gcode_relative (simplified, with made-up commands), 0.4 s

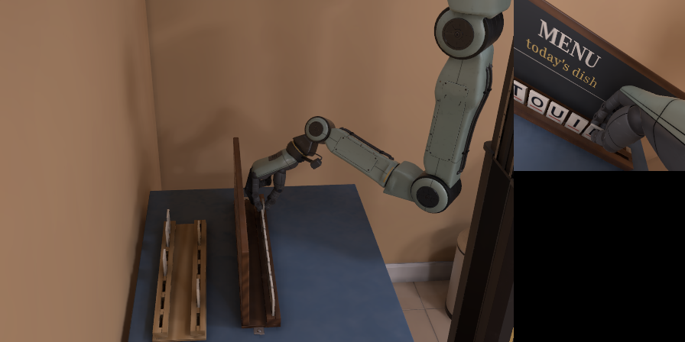R 501 -195 72, 14 9 -99, 99 -6 14, 1, tips 19 46 148, 31 65 150, 8 67 150, -14 51 68. Camera 616 1314 1060, -6 -86 -50, -100 6 0

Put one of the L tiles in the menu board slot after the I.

G91 G1 X1.7 Y-0.3 Z-6.4 A0.0 B0.0 C0.0 S0.0
